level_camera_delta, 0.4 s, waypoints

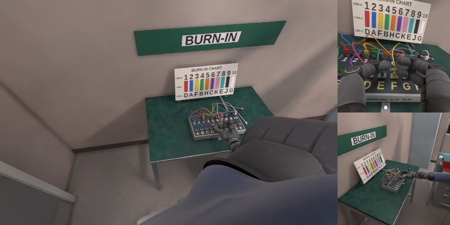R 358 851 617, -7 31 95, 99 -8 10, 13, tips 0 -18 159, 15 17 160, -15 16 160. Base. Head -35 50. Camera 954, 0 77 64, 100 0 0

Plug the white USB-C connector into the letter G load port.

R512487487499501495503t500498500i500501500m500502500 B500500500 E501500
